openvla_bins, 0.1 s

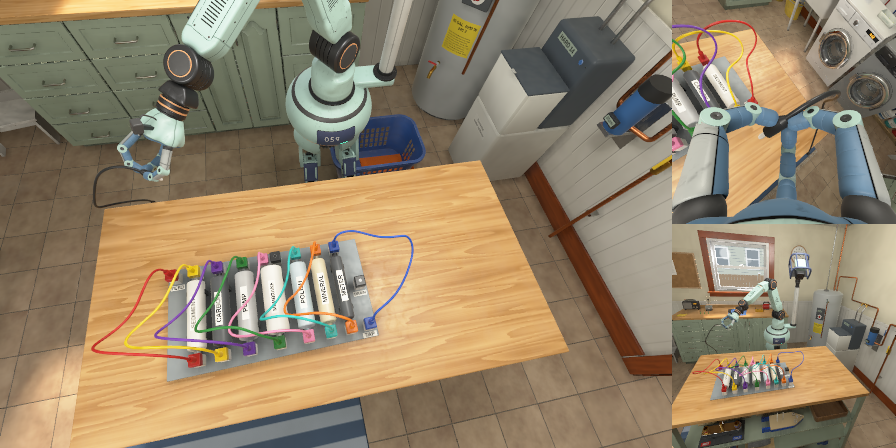R -427 -108 701, -52 83 22, -72 -56 40, 9, tips 0 -16 133, 8 8 131, -5 9 130. Base. Camera 937, 4 -44 -90

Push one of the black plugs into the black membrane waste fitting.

130 131 128 126 128 136 0 128 128 128 128 128 128 128 128 128 128 128 128
